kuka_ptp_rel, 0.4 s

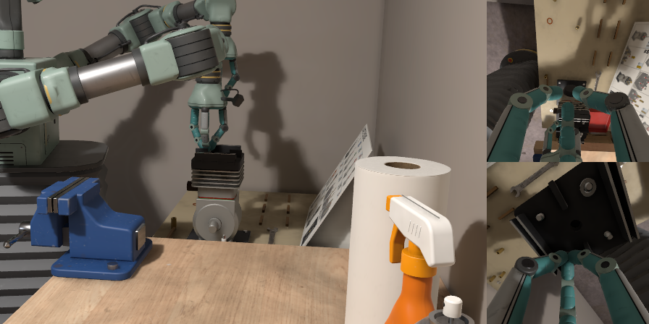R joints 107 4 -91 87 -109 110 32, 459 62 241, 0 0 -100, -96 -26 0, 3, tips 0 -9 146, 7 4 147, -10 5 147. L joints 122 38 -100 86 -111 127 23, 507 234 350, 0 1 -100, 94 33 1, 17, tips 0 16 146, 14 -8 147, -14 -8 147. Torso joints 294. Base. Camera 314 -1334 494, 16 97 -21, 99 -16 3

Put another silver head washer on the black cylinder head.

R: GRIP(16.3)
R: SET_thumb({thumb_x 0.0, thumb_y -10.2, thumb_z 2.6})
R: SET_index({index_x 11.7, index_y 6.1, index_z 3.8})
R: SET_middle({middle_x -10.0, middle_y 5.0, middle_z 3.9})
L: GRIP(16.3)
